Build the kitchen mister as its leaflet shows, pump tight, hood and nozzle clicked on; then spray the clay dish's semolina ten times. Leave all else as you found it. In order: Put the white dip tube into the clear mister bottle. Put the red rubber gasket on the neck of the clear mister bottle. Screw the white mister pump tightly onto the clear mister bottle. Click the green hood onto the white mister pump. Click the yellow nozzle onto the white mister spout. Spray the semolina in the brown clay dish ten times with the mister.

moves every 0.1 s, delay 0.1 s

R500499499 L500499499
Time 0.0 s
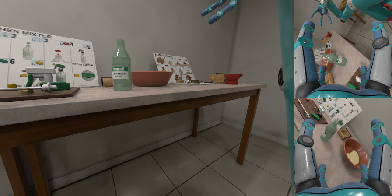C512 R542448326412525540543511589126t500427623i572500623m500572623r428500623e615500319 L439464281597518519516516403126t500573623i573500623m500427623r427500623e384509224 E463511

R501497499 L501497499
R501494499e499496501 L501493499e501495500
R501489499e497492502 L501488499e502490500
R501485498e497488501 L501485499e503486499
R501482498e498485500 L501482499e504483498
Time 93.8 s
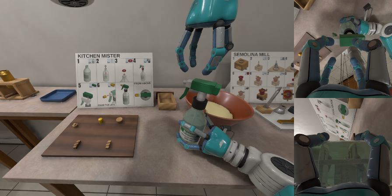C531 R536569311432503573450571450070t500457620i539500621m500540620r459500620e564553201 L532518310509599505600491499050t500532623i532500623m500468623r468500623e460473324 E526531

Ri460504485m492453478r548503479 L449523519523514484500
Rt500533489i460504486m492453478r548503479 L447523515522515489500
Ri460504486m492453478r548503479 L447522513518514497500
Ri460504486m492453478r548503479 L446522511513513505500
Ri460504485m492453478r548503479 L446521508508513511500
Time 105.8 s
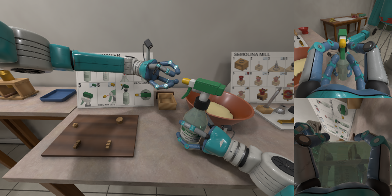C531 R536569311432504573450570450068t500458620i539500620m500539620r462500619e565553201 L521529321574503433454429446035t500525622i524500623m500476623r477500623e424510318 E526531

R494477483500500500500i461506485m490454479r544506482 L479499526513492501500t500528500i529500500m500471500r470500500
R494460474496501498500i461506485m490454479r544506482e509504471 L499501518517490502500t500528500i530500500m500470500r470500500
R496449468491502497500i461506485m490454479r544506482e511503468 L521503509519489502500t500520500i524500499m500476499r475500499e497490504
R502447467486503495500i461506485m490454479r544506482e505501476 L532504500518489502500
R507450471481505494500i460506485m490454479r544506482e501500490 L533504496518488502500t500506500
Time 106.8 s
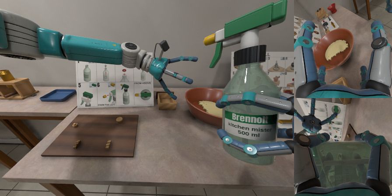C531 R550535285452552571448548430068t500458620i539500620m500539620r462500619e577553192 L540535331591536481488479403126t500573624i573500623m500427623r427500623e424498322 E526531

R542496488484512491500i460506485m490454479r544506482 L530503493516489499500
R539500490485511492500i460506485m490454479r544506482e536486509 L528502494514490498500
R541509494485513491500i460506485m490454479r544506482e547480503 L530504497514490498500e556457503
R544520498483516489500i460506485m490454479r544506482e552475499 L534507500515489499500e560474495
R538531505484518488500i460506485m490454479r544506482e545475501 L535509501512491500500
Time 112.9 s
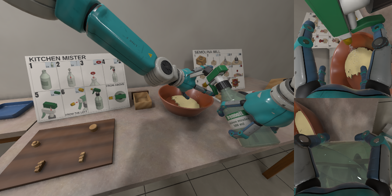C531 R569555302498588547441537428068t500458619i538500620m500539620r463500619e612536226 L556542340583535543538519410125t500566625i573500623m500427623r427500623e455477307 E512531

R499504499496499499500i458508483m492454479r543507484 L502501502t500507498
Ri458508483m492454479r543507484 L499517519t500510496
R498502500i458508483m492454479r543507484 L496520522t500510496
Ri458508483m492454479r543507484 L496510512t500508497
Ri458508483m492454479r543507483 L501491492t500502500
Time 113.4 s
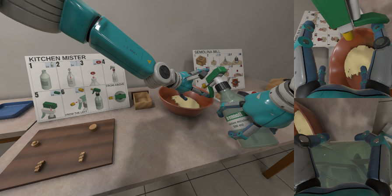C532 R569557302498589545442535427068t500458619i538500620m500539620r463500619e612536227 L555548346584535542538518409126t500575622i573500623m500427623r427500623e454486306 E512531

Ri458508483m492454479r543507483 L506473474t500498501
Ri458508482m492454479r543507483 L506472473t500498501
Ri458508482m492454479r543507483 L504484483
Ri458508483m492454479r542507484 L502502501t500509496
Ri458508483m492454479r542507484 L499517519t500513495
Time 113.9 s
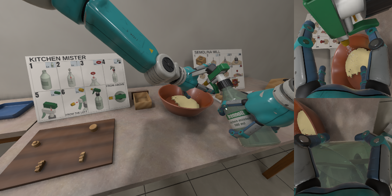C531 R569555302498588547441537428068t500458619i538500620m500539620r463500619e612536226 L556542340583535543538520410124t500565626i573500623m500427623r427500623e456477307 E512531

Ri458508482m492454479r542507484 L496520522t500512495
Ri458508482m492454479r543507484 L496511512t500509496
Ri458508482m493454479r543507483 L501491492t500501499
Ri458508482m493454479r543507483 L506473474t500497501
Ri458508482m493454479r543507483 L507472473t500497502
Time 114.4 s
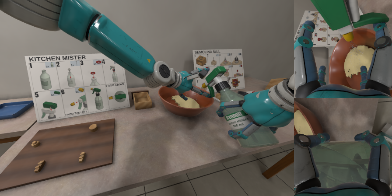C532 R569556302498589545442536427068t500458619i538500620m500539620r463500619e612536227 L556544342584535542538518409126t500571623i573500623m500427623r427500623e455479307 E512531

Ri458508482m493454479r543507483 L505484483
Ri458508482m493454479r542507484 L502501501t500509497
Ri458508482m493454479r542507484 L498517519t500513496
Ri458508482m493454479r542507484 L496520522t500512495
Ri458508482m493454479r543507484 L497511512t500509496
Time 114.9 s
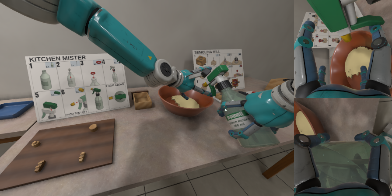C531 R569556302498589546441536428068t500458619i538500620m500539620r463500619e612536226 L555546345584535542538519409126t500572624i573500623m500427623r427500623e455481307 E512531

Ri458508482m493454479r543507484 L501492492t500501499
Ri458508482m493454479r543507483 L506473474t500497501
Ri458508482m493454479r543507483 L506472473t500497501
Ri458508482m493454479r543507483 L504484483
Ri457508482m493454479r542507484 L502501501t500509497
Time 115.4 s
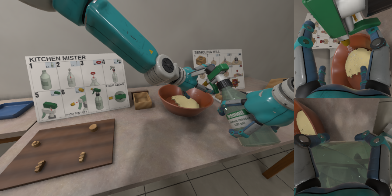C531 R569555302498588547441537428068t500458619i538500620m500539620r463500619e612536226 L556541340583535543538520410122t500563626i573500623m500427623r427500623e456475307 E512531

Ri457508482m493454479r542507484 L499517519t500513496
Ri457508482m493454479r542507484 L496520522t500512496
Ri457508482m493454479r542507484 L496511512t500508497
Ri457508482m493454480r543507484 L501492492t500501499
Ri457508482m493454480r543507484 L506473474t500497501
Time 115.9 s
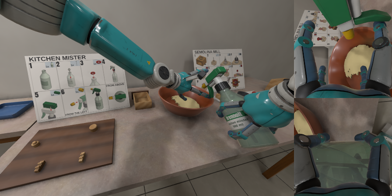C532 R569556302498590544442535427068t500458619i538500620m500539620r463500619e612536227 L555547345584535542538518409126t500576622i573500623m500427623r427500623e454484306 E512531

Ri457508482m493454480r543507484 L506472473t500497501
R499500498i457508482m493454480r543507484 L504484483
Ri457509482m493454479r542507484 L502502501t500509497
Ri457509482m493454479r542507484 L499518519t500513495
Ri457509481m494454479r542507484 L496520522t500512495
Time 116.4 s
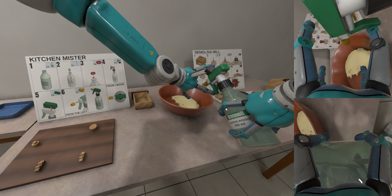C531 R569556302498589546441536428068t500458619i538500620m500539620r463500619e612536226 L556545343584535542538519409126t500569624i573500623m500427623r427500623e455481307 E512531

Ri457509481m494454479r542507484 L496510512t500509496
Ri457509481m494454479r543507484 L501491492t500501499
Ri457509481m494454479r543507484 L506473474t500497501
Ri457509481m494454479r543507484 L506473473t500497501
Ri457509481m494454479r542507484 L504485483t500502500
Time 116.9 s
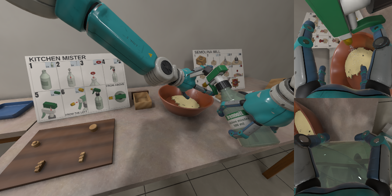C531 R569555302498589546441537428068t500458619i538500620m500539620r463500619e612536227 L555542340583535543538519410124t500565625i573500623m500427623r427500623e456476307 E512531

R499503499496499499500i457509481m494454479r542507484 L502501501t500509498
Ri457509481m494454479r542507484 L499517519t500513496
Ri457509481m494454479r542507484 L496520522t500512496
R498500499i457509481m494454479r542507484 L496511512t500509496
Ri457509481m494454479r543507484 L498503503t500501499
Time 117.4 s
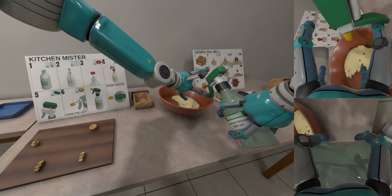C532 R569557302498590544442535426068t500458619i538500620m500539620r463500619e612536227 L555548346584535542538518409126t500577622i573500623m500427623r427500623e454485306 E512531

Ri457509481m494454479r543507484 L499500500t500497501
Ri457509481m494454479r543506484 Lt500496502
Ri457509481m494454479r543506483 Lt500497501
Ri457509481m494454479r543506483 L500497499
Ri457509481m494454480r543506484 L503486488
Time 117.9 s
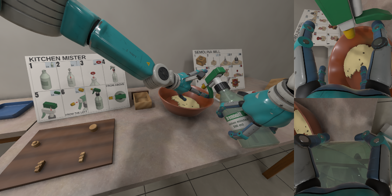C531 R569557302498590543442534426068t500458619i538500620m500539620r463500619e612536227 L555549346584535542538517409126t500573623i573500623m500427623r427500623e454486306 E512531

R500497499501501500500i457509481m494454480r543506484 L506471473e505466503
Ri456509481m494454480r543506484 L506472473
R499499498499500500500i456509480m494454479r543506483 L505484482t500506498
Ri456509480m494454479r543506483 L502502501t500512496
R498503501i456509481m494454480r542506484 L499518519t500515495
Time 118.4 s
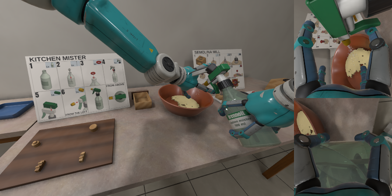C531 R569555302498588547441537428068t500458619i538500620m500539620r463500619e612536226 L556542341583535543538519410124t500565626i573500623m500427623r427500623e455477307 E512531

Ri456509481m494454479r542506484 L497521521t500514495
Ri456509480m495454479r542506484 L497511510t500510496
Ri456509480m495454479r543506484 L501491492t500500499
Ri456509480m495454479r543506484 L506473474t500496502
Ri456509480m495454479r542506484 L507472473t500496501
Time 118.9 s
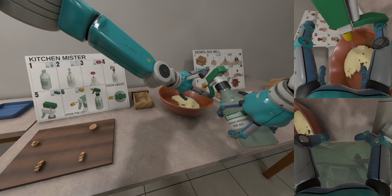C532 R569556302498589545441536427068t500458619i538500620m500539620r463500619e612536227 L556544342584535542538518409126t500572624i573500623m500427623r427500623e455479307 E512531

Ri456509480m495454479r542506483 L505484483t500501500
Ri456509480m495454479r542506483 L502502502t500508497
Ri456509480m495454479r542506484 L498517519t500512496
Ri456509480m495454479r542506484 L496520522t500511496
Ri456509480m495454479r542506484 L497511512t500508496
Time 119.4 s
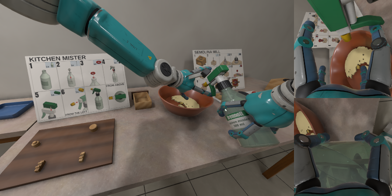C532 R568557302498589545441536427068t500458619i538500620m500539620r463500619e612536226 L555547345584535542538518409126t500574623i573500623m500427623r427500623e454485306 E512531

Ri456509480m495454479r542506484 L498503503t500501499
Ri456509480m495454479r542506484 Lt500497501
Ri456509480m495454479r542506484
Ri456509480m495454479r542506484
Ri456509480m495454479r542506484 L499498499
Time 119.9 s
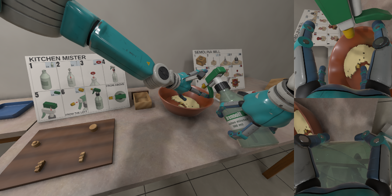C531 R568557302498590544442535427068t500458619i538500620m500539620r463500619e612536227 L555549346584535542538517409126t500573623i573500623m500427623r427500623e454487306 E512531

Ri456509480m495454479r542506484 L492494495
Ri456509480m495454479r542506484 L481488489
R494496500503498502500i456510480m495454479r542506484 L467481486
R486496501507494506500i456510480m495454479r542506484 L454476486
R477496503512491509500i456510480m495454479r542506484 L447473493
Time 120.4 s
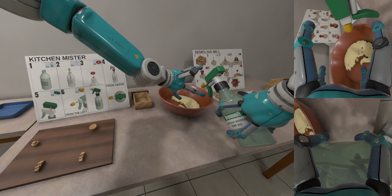C531 R567556303495588546443536426068t500458619i538500620m500539620r463500619e611536227 L544543342584535542538517409126t500573623i573500623m500427623r427500623e446479309 E512531

R471495505516489511500i456510479m495454479r542506484 L444473503
R467495506518487513500i456510479m496454479r542506484 L443475509499500503500
R466495506519487513500i456510479m496454479r542506484 L443476509497500507500
R466496506520488512500i456510480m496454479r542506484 L443476503495500509500
R466496506521489512500i456510480m496454479r542506484 L442478497494500511500
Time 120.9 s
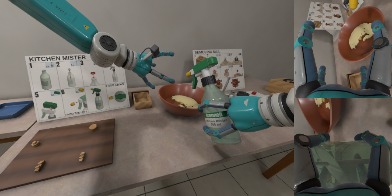C531 R548555308463563568451549428068t500458619i538500620m500539620r463500619e608542215 L511530345580544541537517409126t500573623i573500623m500427623r427500623e415458307 E512531

R465496506522490511500i456510480m496454479r542506484e489510486 L442481491494501512500
R465496506522491511500i456510480m496454479r542506484e485511488 L443484485494501512500
R466498507523492511500i456510480m496454479r542506484e478513489 L445486478493500512500
R466501507523493511500i456510479m496454479r542506484e476512493 L448488474494500512500
R469513506521495509500i456510479m496454479r542506484e481508501 L457491476495500510500
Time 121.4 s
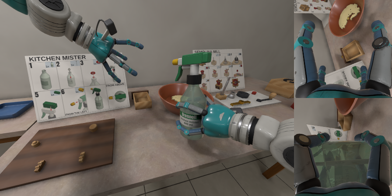C531 R531554312444527578450565442068t500458619i538500620m500539620r463500619e601547210 L483523338570563535534514407126t500573623i573500623m500427623r427500623e400441296 E512531

R474526505517497507500i456510479m496454479r542506484e489503511 L468494481496500508500
R483529504510498504500i456510479m496454479r542506484 L481496489
R493524502i456510479m496454479r542506484 L493497496499500502500
R498515500501500500500i456510479m496454479r542506484
R499509499i456510479m496454479r542506484
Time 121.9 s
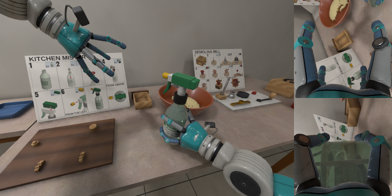C531 R521567314439505579447571454068t500458619i538500620m500539620r463500619e596548215 L471521331563571532533513406126t500573623i573500623m500427623r427500623e393431287 E512531

R499503499i456510479m496454479r542506484
Ri456510479m496454479r542506484
R500499499499500500500i456510479m496454479r542506484
Ri456510479m496454479r542506484
R500499499t500528492i457507481m498458483r540503487
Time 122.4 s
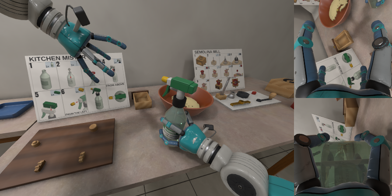C531 R521568314439506579447571454068t500458619i538500620m500539620r463500619e596548215 L471521332563571532533513406126t500573623i573500623m500427623r427500623e393431287 E512531

Rt500513498i479505496m498479496r519503497
Rt500499500i499500501m500500501r500500501
Rt500499500i501500501m500501501r499500500
R500499499t500498500i501500500m500501500r499500500
Rt500498500i501500500m500501500r499500500
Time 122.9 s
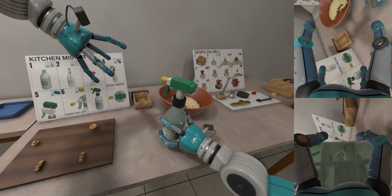C531 R521568314439506579447571454076t500454620i542500621m500543621r459500620e596548215 L471521332563571532533513406126t500573623i573500623m500427623r427500623e393431287 E512531

Rt500492501i509500501m500508501r491500501
Rt500485502i520500502m500519502r479500502
Rt500472501i532500500m500531500r467500501
Rt500476500i529500498m500528499r466500497
Rt500491501i513500499m500513499r485500499
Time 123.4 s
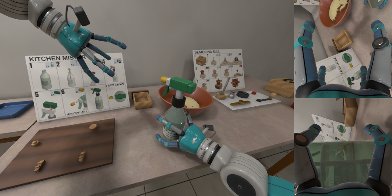C531 R521569314439506579447571454120t500432622i566500623m500566623r433500623e596549215 L471521332563571532533513406126t500573623i573500623m500427623r427500623e393431287 E512531

Rt500501501i500500501m500500501r501500500
Ri495500502r508500503
Rm500497501r507500502
Rt500501500r503500501
hold
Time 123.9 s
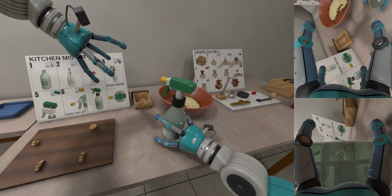C531 R521569314439506579447571454126t500429623i571500623m500571623r429500623e596549215 L471521332563571532533513406126t500573623i573500623m500427623r427500623e393431287 E512531

hold
hold
hold
hold
hold
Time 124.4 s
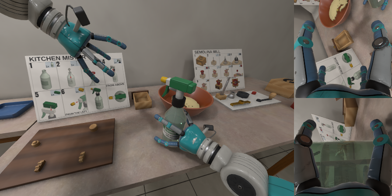C531 R521569314439506579447571454126t500429623i571500623m500571623r429500623e596549215 L471521332563571532533513406126t500573623i573500623m500427623r427500623e393431287 E512531

R503498496
R507497491
R512496485
R515494479
R521491471
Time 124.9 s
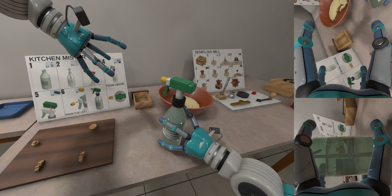C531 R525568309439506579447571454126t500429623i571500623m500571623r430500623e598548212 L471521332563571532533513406126t500573623i573500623m500427623r427500623e393431287 E512531

R528487464
R530482462
R528477463
R523479470
R516484478
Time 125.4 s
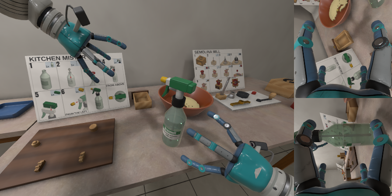C531 R540559290439506579447571454126t500429623i571500623m500571623r430500623e614540190 L471521332563571532533513406126t500573623i573500623m500427623r427500623e393431287 E512531

R509490487
R503495495
hold
hold
hold
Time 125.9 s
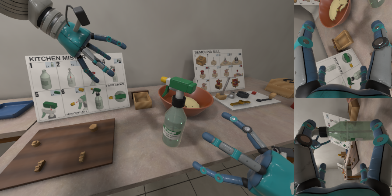C531 R543557286439506579447571454126t500429623i571500623m500571623r430500623e617537187 L471521332563571532533513406126t500573623i573500623m500427623r427500623e393431287 E512531

hold
hold
hold
hold
hold
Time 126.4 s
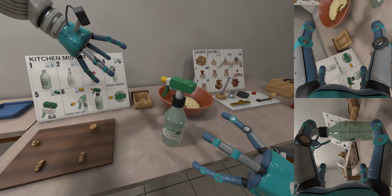C531 R542557286439506579447571454126t500429623i571500623m500571623r430500623e617537187 L471521332563571532533513406126t500573623i573500623m500427623r427500623e393431287 E512531

hold
hold
hold
R500498499
hold
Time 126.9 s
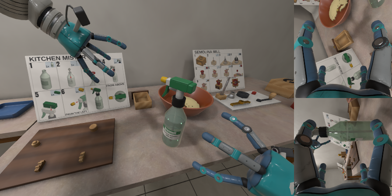C531 R542557286439506579447571454126t500429623i571500623m500571623r430500623e617537187 L471521332563571532533513406126t500573623i573500623m500427623r427500623e393431287 E512531

hold
hold
hold
hold
hold
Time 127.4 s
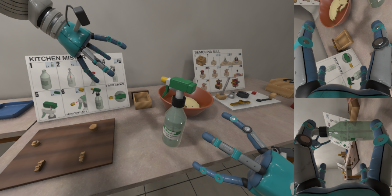C531 R542557286439506579447571454126t500429623i571500623m500571623r430500623e617537187 L471521332563571532533513406126t500573623i573500623m500427623r427500623e393431287 E512531

done
